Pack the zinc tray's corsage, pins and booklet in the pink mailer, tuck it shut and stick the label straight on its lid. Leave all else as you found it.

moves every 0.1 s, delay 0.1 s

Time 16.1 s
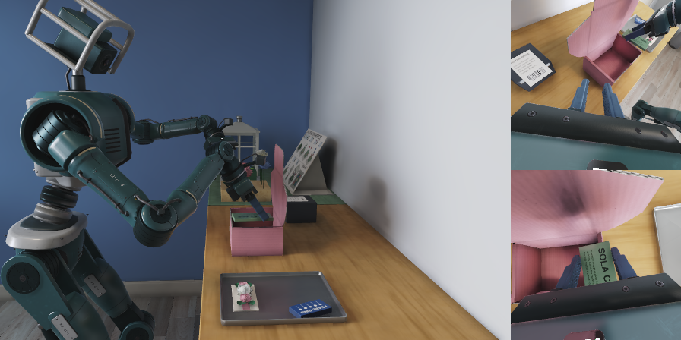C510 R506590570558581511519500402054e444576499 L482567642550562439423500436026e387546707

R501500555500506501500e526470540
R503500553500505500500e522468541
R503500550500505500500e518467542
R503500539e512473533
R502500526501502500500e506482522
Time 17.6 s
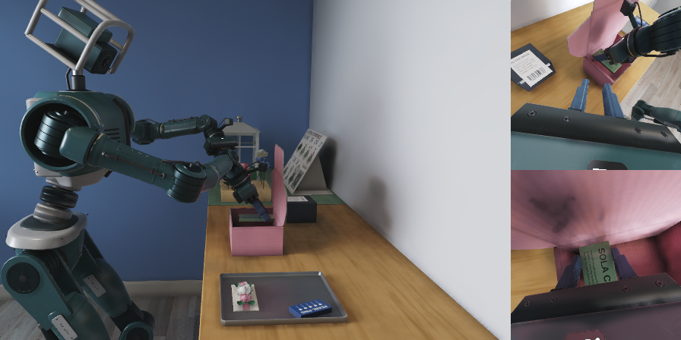C510 R510603601560580505509499400054e457558526 L482567643550561439423500436026e387546707

R500534500500500500500e496508503
R500521500e500500502
R500510500e501497501
R500503500500500500512
hold
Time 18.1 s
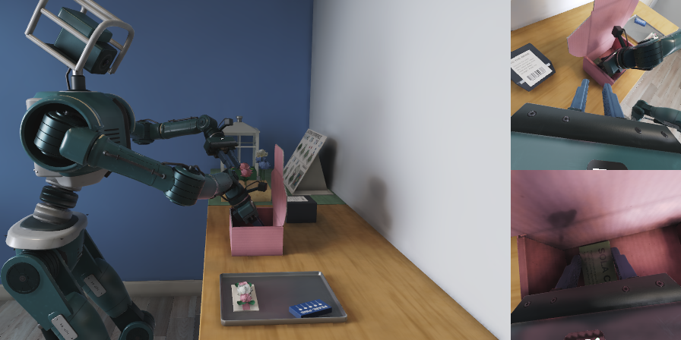C510 R510616602560580505509500400054e456560528 L482567643550561439423500436026e387546707

hold
hold
hold
hold
R500491500
R500481500
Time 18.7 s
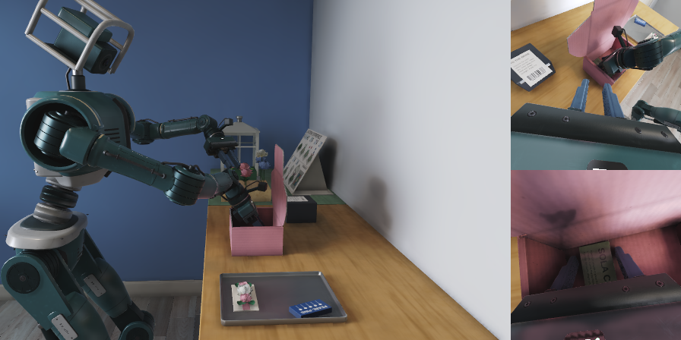C510 R510616601560580505509499400066e456560528 L482567643550561439423500436026e387546707

R499465500
R499454499
R499446497500499499500
R498448490500499499491
R496462473501497498500
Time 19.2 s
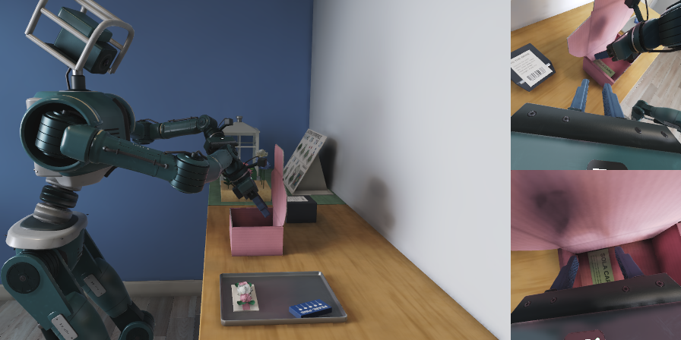C510 R509594600561579506510500400065e459552525 L482567643550561439423500436026e387546707

R495479457501495496500
R495492446501495496500
R495498444501495496500
R496502444500495496500e482498437
R498503444500494496500e477496440
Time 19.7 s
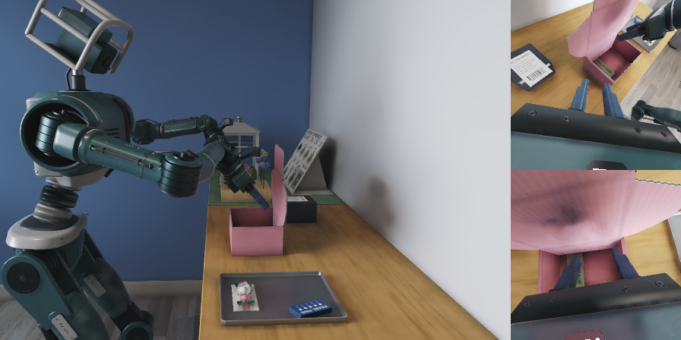C510 R507585576565575512518501402057e458548499 L482567642550561439423500437026e387546707

R500503444500494497500e472495442
R501503443501495498500e467496445
R503503444501495498500e465493451
R505503444500495498500e463490455
R507503444500495499500e463488461
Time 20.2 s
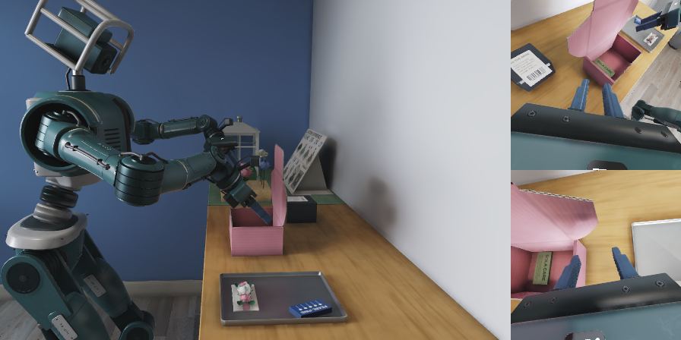C510 R508587547566572520528501404057e443545470 L482567643550561439423500437026e387546707

R508504445500495500500e464488467
R510504445500495500500
R511504446499495501500
R514504445499495501500
R516504446500495501500
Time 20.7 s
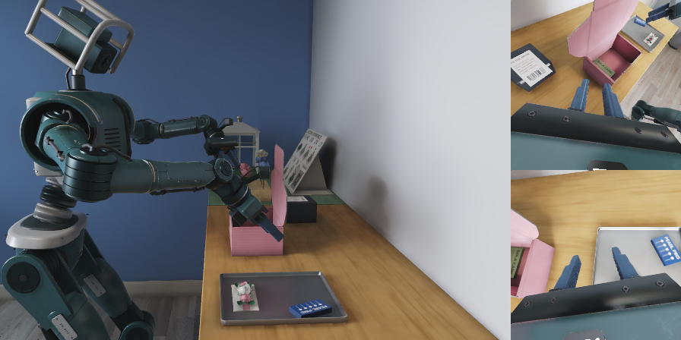C510 R513589518564573525537500407057e426540453 L482567642550561439423500436026e387546707

R517504447500495502500
R517504448499495502500
R517505448499495502500
R517509449499495502500
R516520457499495502500
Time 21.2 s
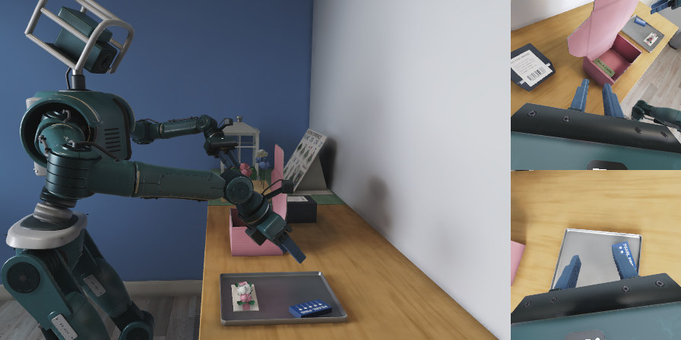C510 R522592490559575529544500410057e420537449 L482567643550561439423500436026e387546707

R515530466e513510508
R511530481500498500500e512509508
R506522492
R502512499
hold
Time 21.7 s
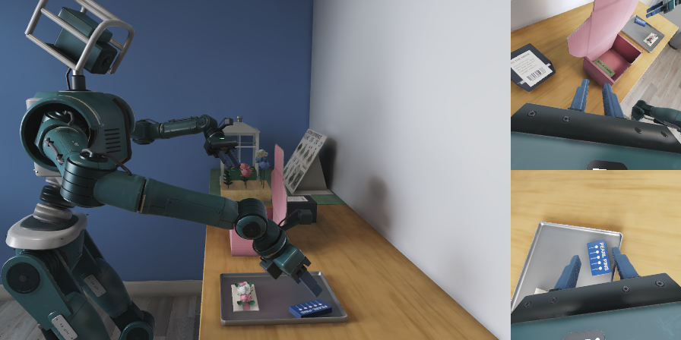C510 R528604477556576531548501412057e425542453 L482567642550561439423500436026e387546707

hold
hold
hold
R503506502
R508514505
R513523508499500501500
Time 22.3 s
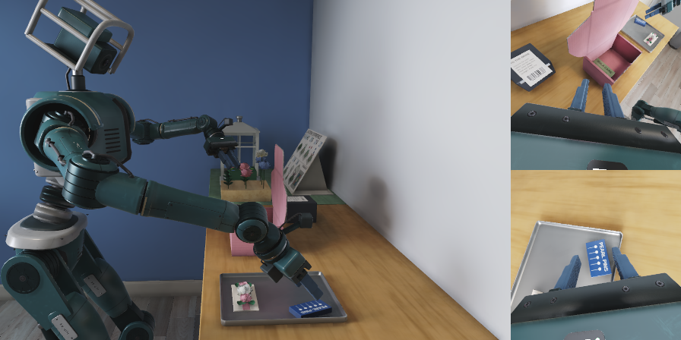C510 R529606478557576531548500412057e426543453 L482567642550561439423500436026e387546707

R516528509
R514524508
R510515505
R505507502
hold
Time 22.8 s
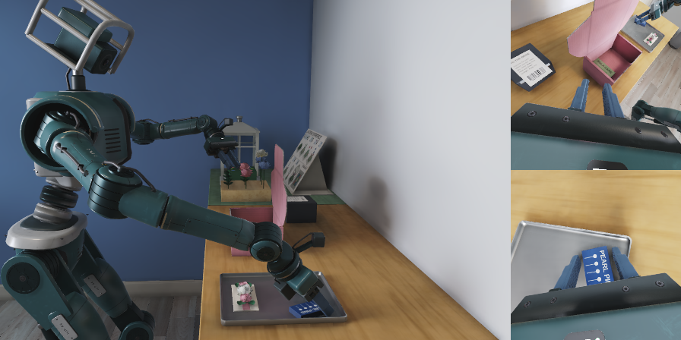C510 R536617482556577530548500412057e434549461 L482567642550561439423500436026e387546707

R500502500500500500473
hold
hold
hold
R499502501
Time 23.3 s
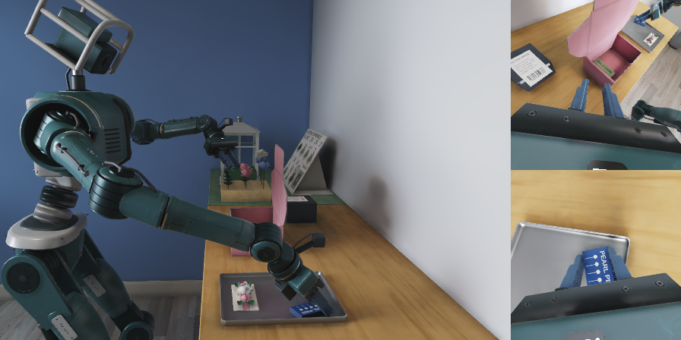C510 R536617481557577530548499412043e434550462 L482567643550561439423500436026e387546707

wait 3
R499494501
R499485501
R499468503
R496458509
R490458521500502500500
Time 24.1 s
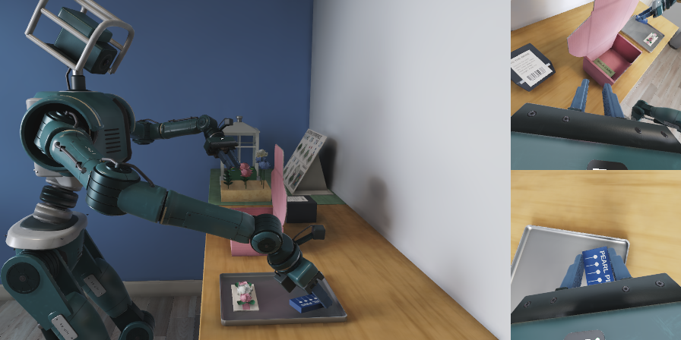C510 R535611482556577530548500412043e433546460 L482567642550561439423500436026e387546707

R483467532500503500500
R479478541500504500500
R478487545500504501500
R477492547500504501500
R476493547500505500500
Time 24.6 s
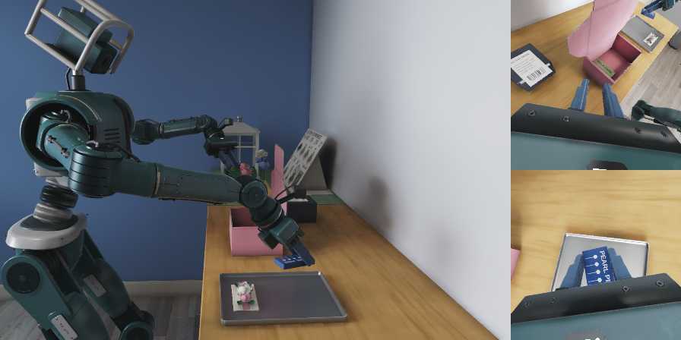C510 R527595499558577527543499410043e428538454 L482567642550561439423500436026e387546707

R477492547500505500500
R479493548500505500500
R481494549500505500500
R482495549500505500500
R484494550500505500500e526503522
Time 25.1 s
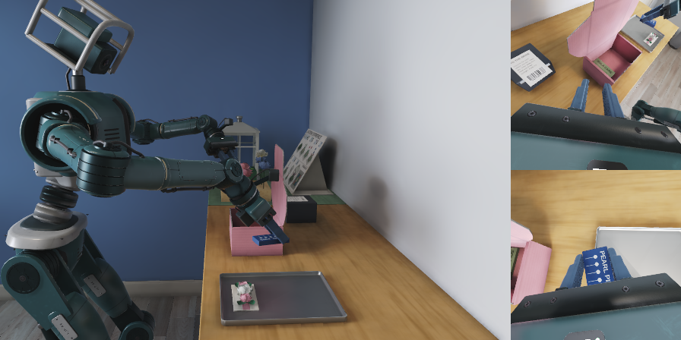C510 R515591524561576522535499406043e432538457 L482567642550561439423500436026e387546707

R487495550500505500500
R489496552500505500500
R490497553500505501500
R492497552500505500500
R494498553500505500500e529505547
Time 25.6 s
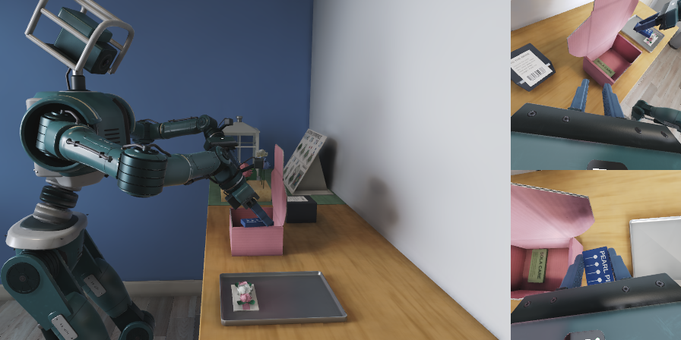C510 R507589551563576517527499404043e446542472 L482567642550561439423500436026e387546707

R496499553500506500500e527503551
R498499553500506500500
R500500553500505500500
R502501553500505500500
R503501552500505500500
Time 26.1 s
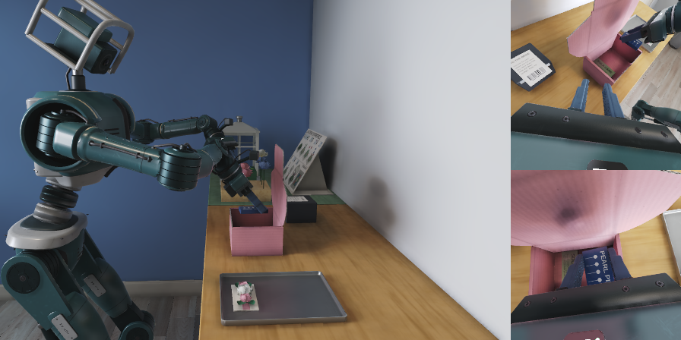C510 R506588579564576510517499401043e459544499 L482567643550562439423500436026e387546707

R504501548500505500500
R503501536501504500500
R502501523
R501500511500501499500
hold
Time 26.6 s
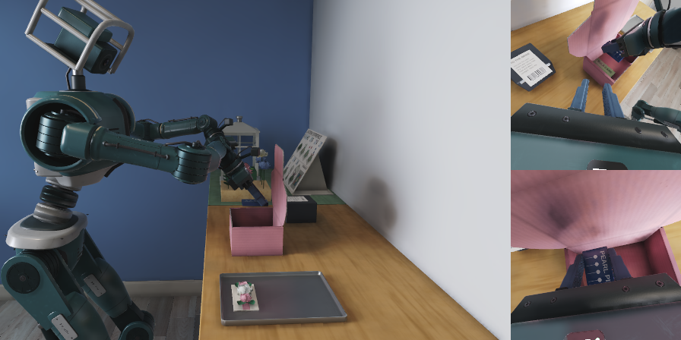C510 R507588601565576505509499400043e461546523 L482567643550561439423500436026e387546707

R500499500500500500500
hold
R501501500
R505506500
R508513500
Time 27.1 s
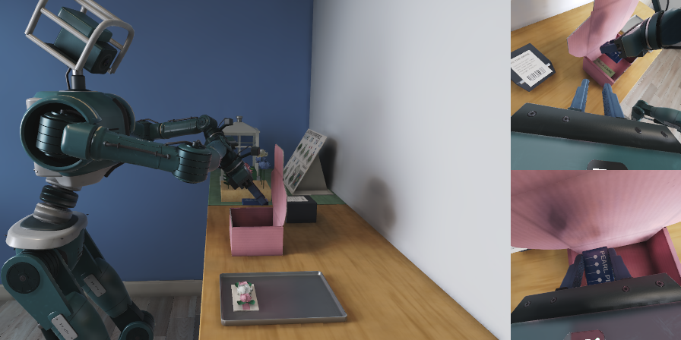C510 R507588601565575505509499400043e461545524 L482567642550561439423500436026e387546707

R509525500501500500500
R507537500
R504544499
R501542500
R500533500
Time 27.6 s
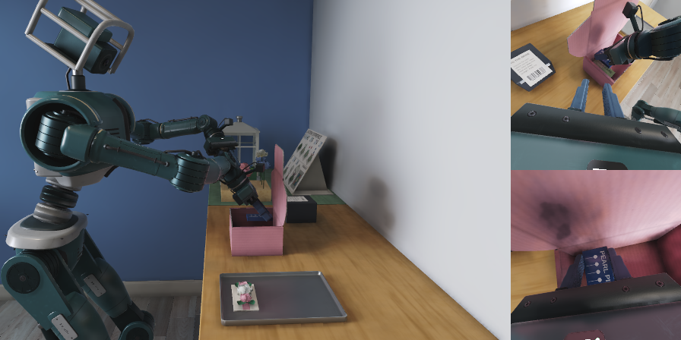C510 R511603602565576506509500400043e459552526 L482567643550561439423500436026e387546707

R500521500
R500510500
R500503500500500500513
hold
R500500500
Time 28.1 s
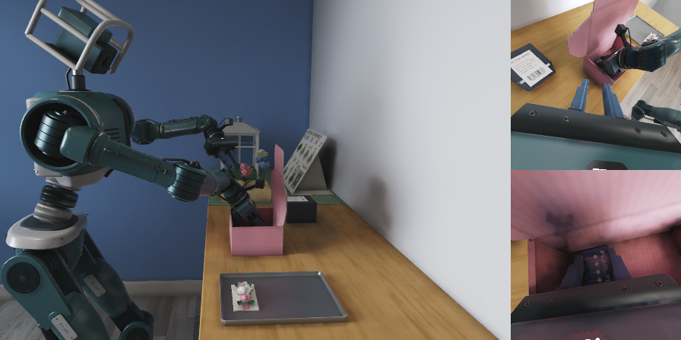C510 R511613602565575506509500400043e457557527 L482567642550561439423500436026e387546707

hold
hold
hold
R500491500
R500481500
R499465500e507481495
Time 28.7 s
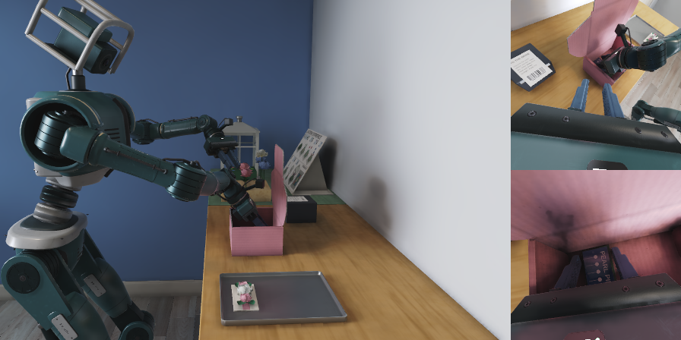C510 R511612602565575506509500400056e457557527 L482567643550561439423500436026e387546707

R499453499500500500507e509474495
R498447493500503500500
R497451483500506500500
R495468468499512499500
R494486454499517498500
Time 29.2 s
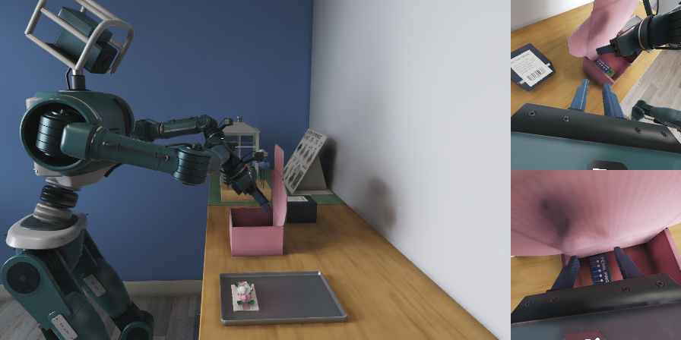C510 R510589598566575504505500400063e461546522 L482567643550561439423500436026e387546707

R493498448499519498500
R493501447500520499500e499495472
R493502448500521499500e500484474
R493502448500521499500e500479476
R492503449500520499500e498480475
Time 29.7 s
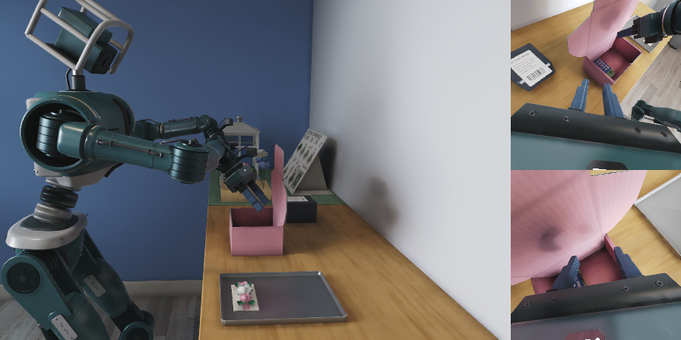C510 R507586573566573482472501404063e461542508 L482567642550561439423500437026e387546707

R492503450500520500500e496486475
R492503451500520500500e495486476
R492504452501520501500e494491478
R492503453501520501500e492495475
R492504455501520502500e492492477
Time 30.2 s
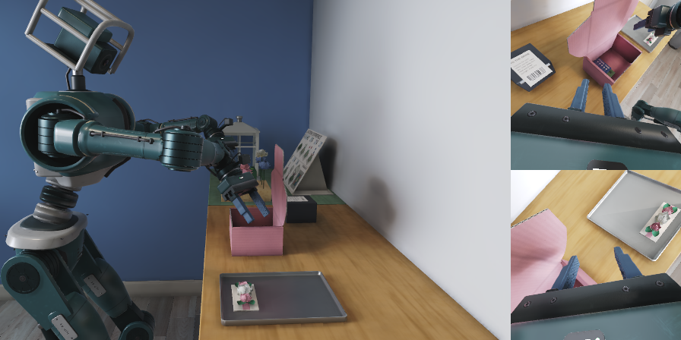C510 R503587546556573461440503420063e459534495 L482567643550561439423500436026e387546707

R492504456502520502500e491491477
R492504457502519502500
R492505458503519502500
R492505460503519503500
R492505460503519503500
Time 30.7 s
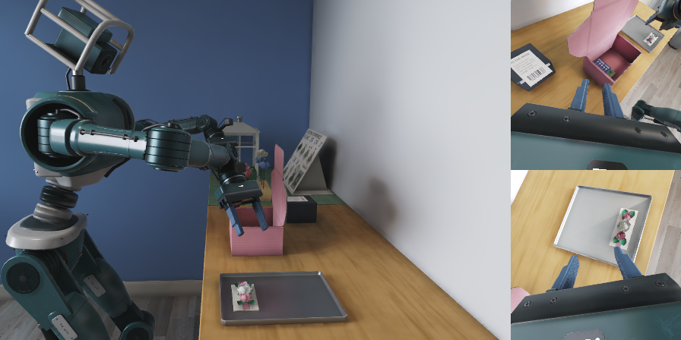C510 R499589523537577448416504446063e454532483 L482567642550561439423500436026e387546707

R493506462504519503500
R493507462504519503500
R493510463504519503500
R494520465503517503500
R495530471503514502500
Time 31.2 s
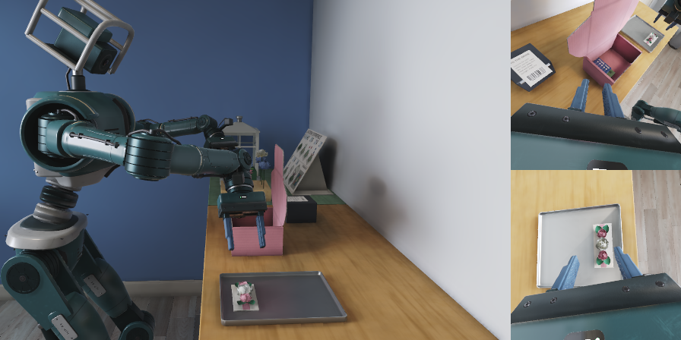C510 R496593502513582445402501478063e447534472 L482567643550561439423500436026e387546707

R497531481502508501500
R499523491501503500500
R499512497500501500500
hold
hold
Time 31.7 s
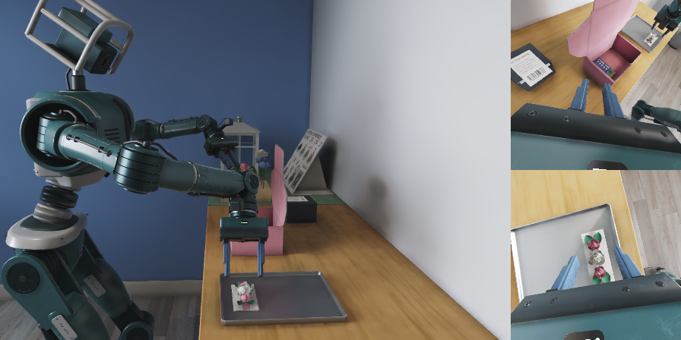C510 R494605493504584446400500492063e444539469 L482567643550561439423500436026e387546707

hold
R502506496500499500500
R503513491e499500499
R503521484499499500500
R504525481
R503523484500499500500
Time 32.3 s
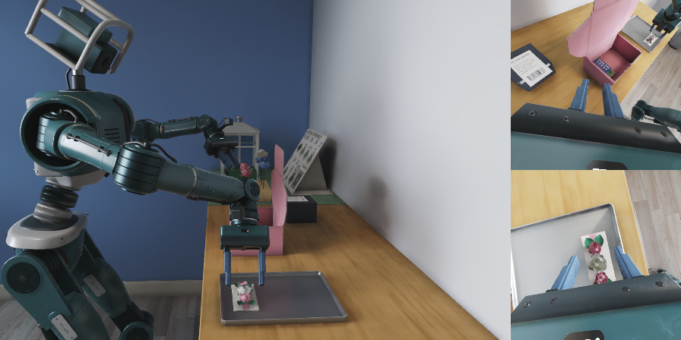C510 R495610490505584446400500491063e444540468 L482567643550561439423500436026e387546707

R502514490
R501507495
hold
hold
hold
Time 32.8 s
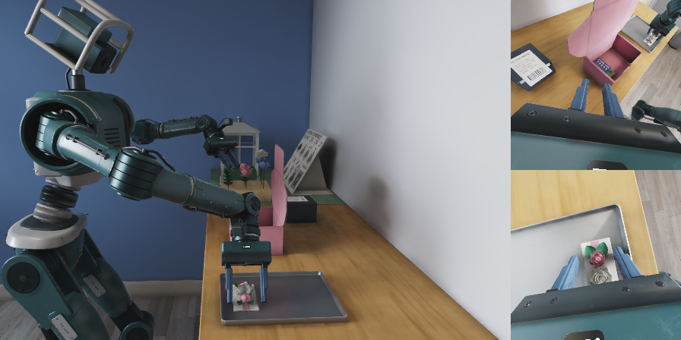C510 R496617485506584446401500490063e442542468 L482567643550561439423500436026e387546708

R499503499500500500476
hold
hold
hold
hold
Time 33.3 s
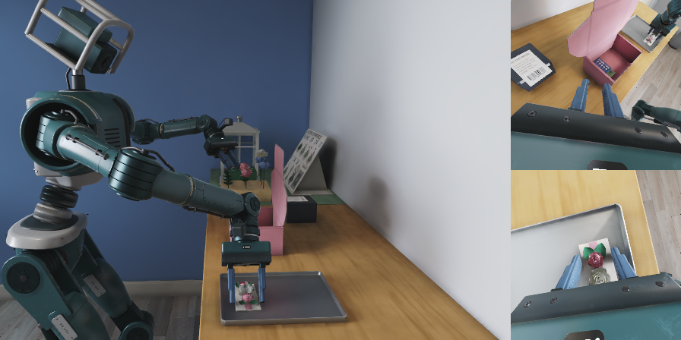C510 R496617485507584446401501490053e442542467 L482567643550561439423500436026e387546707

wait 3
R499495499
R499485500
R501468504500498501500
R501457510500496500500
R502458522500491500500
R504466535500486500500
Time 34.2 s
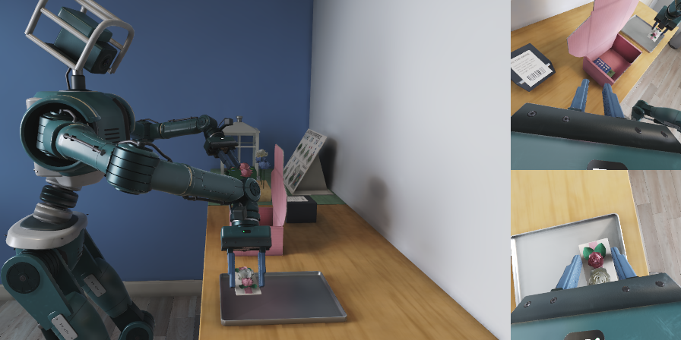C510 R496605487507584446401500487053e441538466 L482567642550561439423500436026e387546707

R505478543499483500500
R505486546499482500500e516494518
R505491546500481500500e516493519
R505492546500481500500
R505493545500481500500
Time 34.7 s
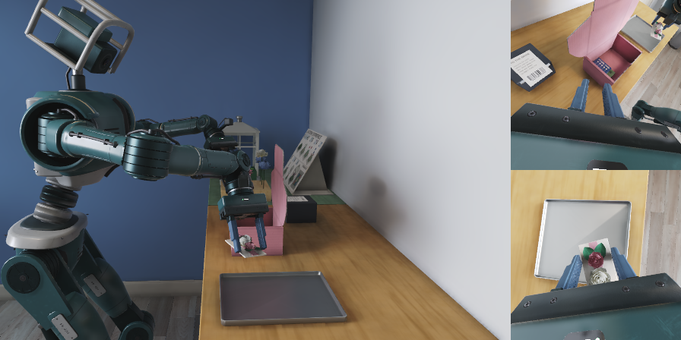C510 R498594508523583450409500458053e448533473 L482567643550561439423500436026e387546707

R505493545500481500500
R505493543501482500500
R505494542501482499500
R505495541500481499500
R505496540500481500500
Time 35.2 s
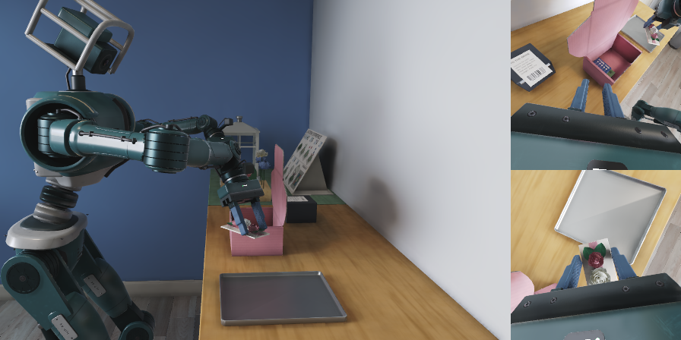C510 R501590532538583460428500430053e455532484 L482567642550561439423500436026e387546707

R505496540500481500500
R505497539501482500500e508494519
R505498538501481500500
R505498536500481500500
R505499535500482499500
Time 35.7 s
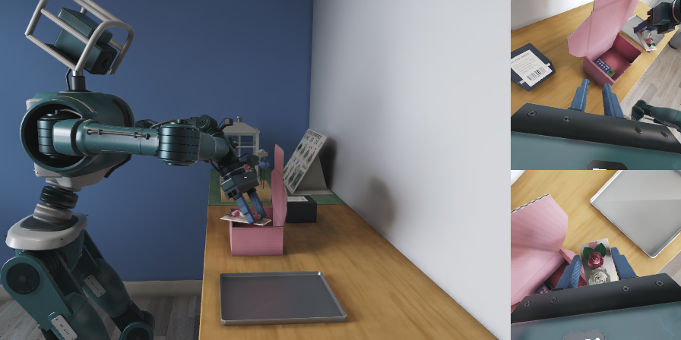C510 R503588553550583475456499410053e459530494 L482567643550561439423500436026e388546707

R506500535501482499500
R505501534501481500500
R505500533500481500500
R505500533500482499500
R504500530501483499500
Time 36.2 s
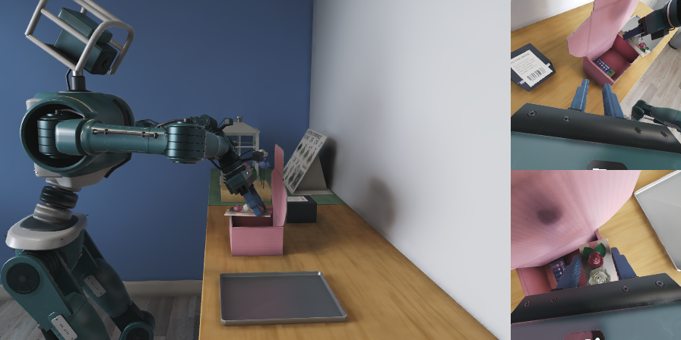C510 R505588571555583493489499401053e461531502 L482567642550561439423500436026e388546707

R503501523501487500500
R502500515501491500500
R501500508
R500500502500499500500
hold
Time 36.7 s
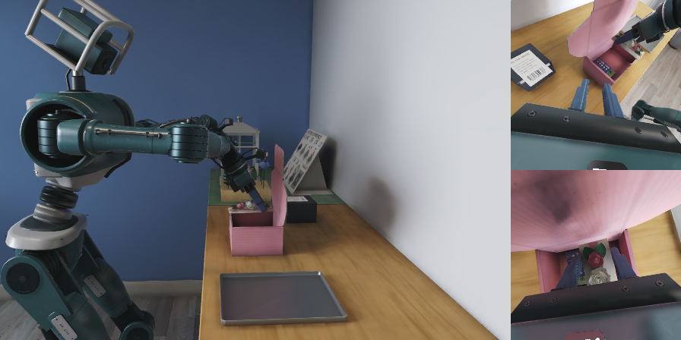C510 R507588582556583505509499400053e462531506 L482567643550561439423500436026e388546707

hold
R505507498
R510515497
R511530497e500512504
R508542498
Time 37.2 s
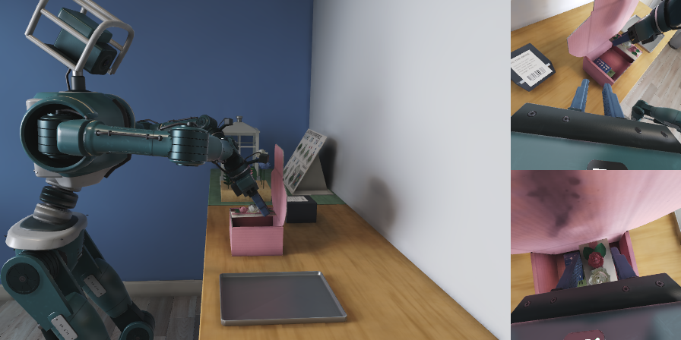C510 R509593581556583505509499400053e462533506 L482567642550561439423500436026e388546707

R504549499
R502548499
R501537499500501500500
R500526499
R500512500
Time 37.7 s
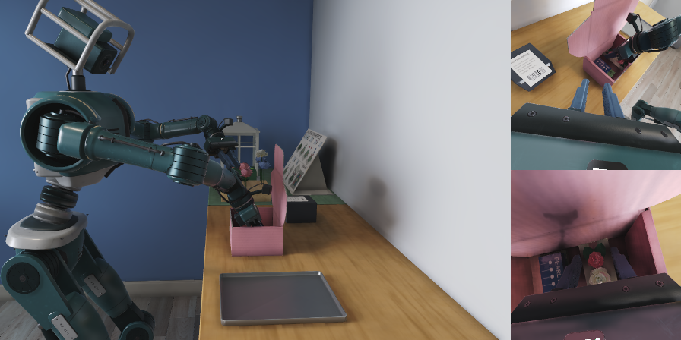C510 R511615580556583504509499400053e461544510 L482567642550561439423500436026e387546707

R500504500500500500512
hold
hold
hold
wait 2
R499493501
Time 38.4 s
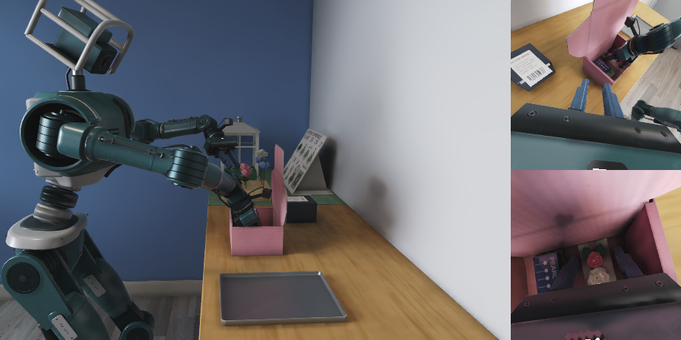C510 R511617580556583504509499400065e461546510 L482567642550561439423500436026e387546707

R499483501
R500466500e503479494
R499454500500499500500e503472491
R499446499e502468489
R498447497500497500461
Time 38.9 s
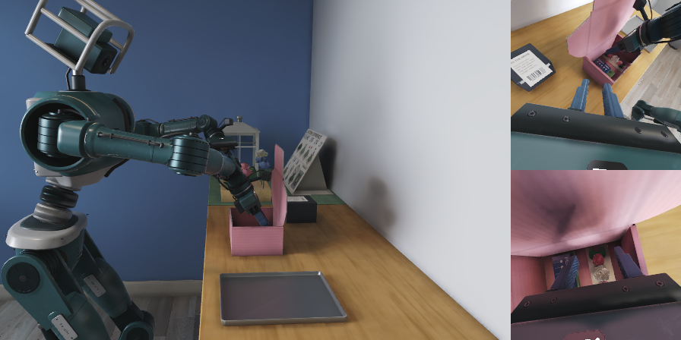C510 R510601580556583505510499400065e462539508 L482567643550561439423500436026e387546707

R497453491501491499500
R495463482501486498500
R494473477501483497500
R493479477502482497500
R493482477502481497500
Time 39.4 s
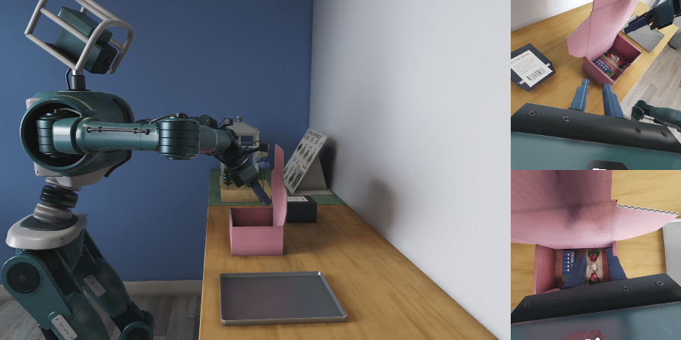C510 R508581573556581518530500405030e459527494 L482567642550561439423500437026e387546707

R493483477502481497500
R493483477501481497500e477493462
R493483477501481497500e476491466
R494485479501481497500
R496486480501481498500 L501500500
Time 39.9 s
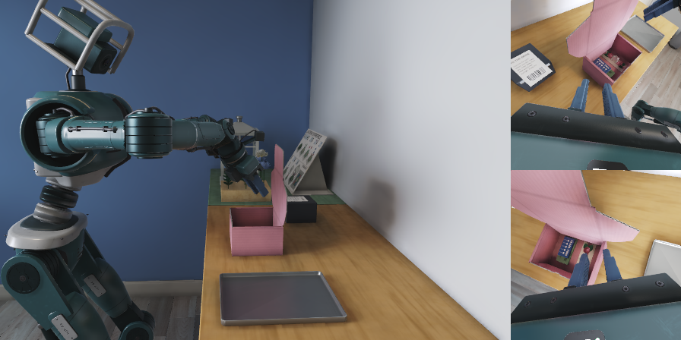C510 R504572560550577538561500420026e448524473 L482567643550561439423500437026e387546707

R499488483501481498500 L505499502500502500500
R502489485501481498500 L512500504499505500500
R504491487500481499500 L522500507498510499500
R506492489500480499500 L530499509497515498500
R509494491500480499500 L534499509496517498500
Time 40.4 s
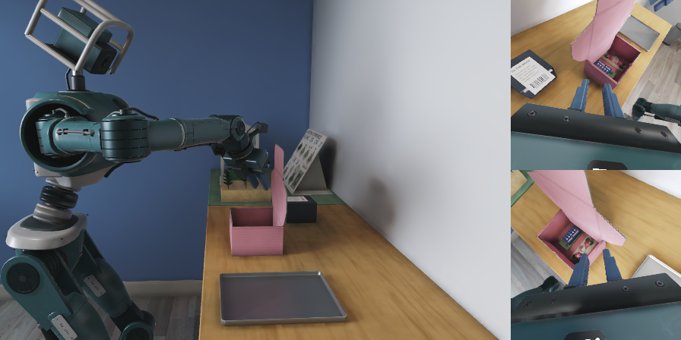C510 R505566552537576554584499445026e439524463 L489567645544560433417500445026e393551705

R511496493500480500500e506502506 L536501508496518499500
R513497496499480500500 L536504503497518499500
R516498498499480499500 L534507496497518499500
R518499499499481500500 L531511488498517499500
R519501499498481500500 L528514483500516499500
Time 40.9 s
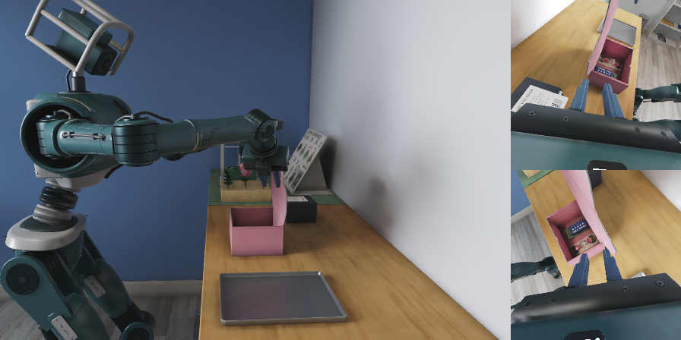C510 R512565549516577562597498478026e444526467 L507568646520554418403499476026e420558690

R519501500498481500500 L520514483501512499500
R518501500499483500500 L512510486501507500500
R513501500499487500500 L506506493
R509501500499491499500
L500501501500500500500
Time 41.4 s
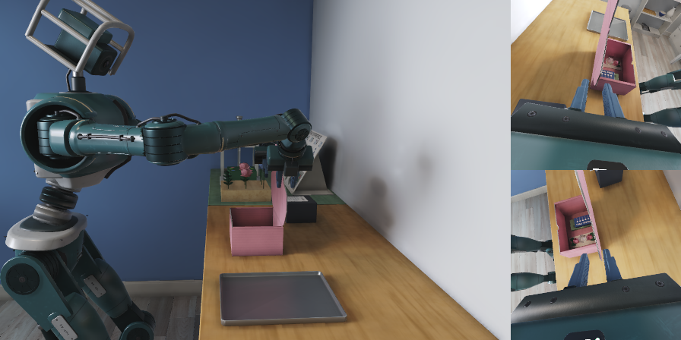C510 R521565549497579561600499507026e454528482 L515573640507554416400500491026e437554676

R501500499500499500500
hold
hold
R502505503499501500500 L501503494500499499500
R503511507499502501500 L501507487
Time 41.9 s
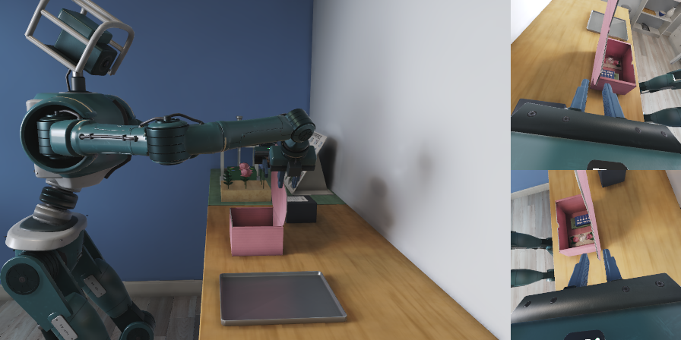C510 R521565549495579561600499509026e455528485 L514573640507554416400500492026e437554676

R502519513 L501512480500500499500
R501523516 L502514476
R500521515 L501514479e499506494
R500514511500501500500 L501510485
R499507506 L500505492
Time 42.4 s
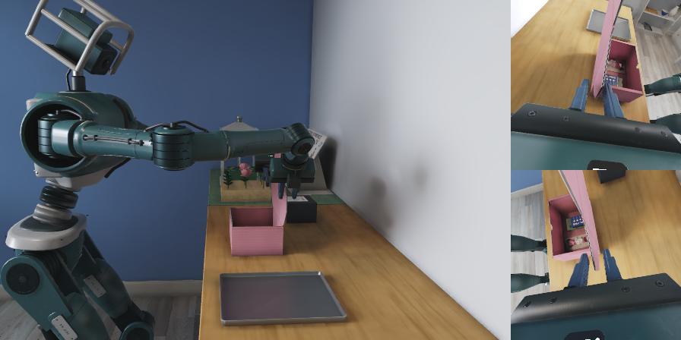C510 R522575555496580560600500508026e457531488 L515579630508554416400501491026e436558674

R499503502
hold
R500500499500500500474 L500499501500500500474
hold
hold
hold
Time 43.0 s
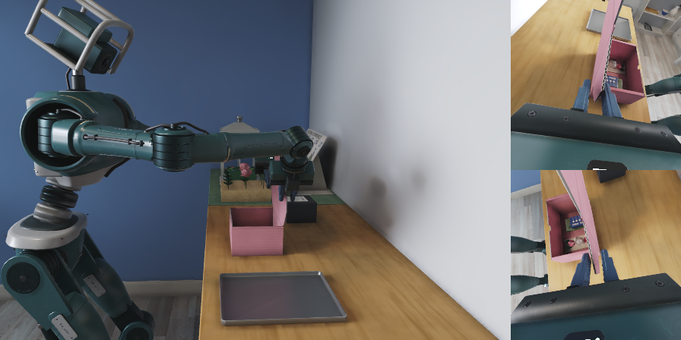C510 R522576556496580560600500507015e457532489 L515580628508554416400501491016e436559673

hold
hold
hold
hold
R499500500499503500506 L499500500500496500506
R498500500499507500500 L498501500500492500500
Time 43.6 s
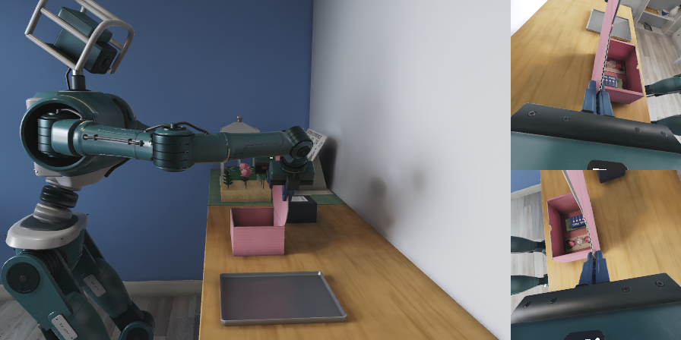C510 R522576556496580561600499507002e457532489 L515580628508554416400501491002e436559673

R496500500499513500500 L495501499500487499500
R495500500499517501500 L493501499500484500500
R493500501499519501500 L492501498500482500500
R493500501499519501500 L492501497500481500500
R494501501500519500500 L492501497500481500500
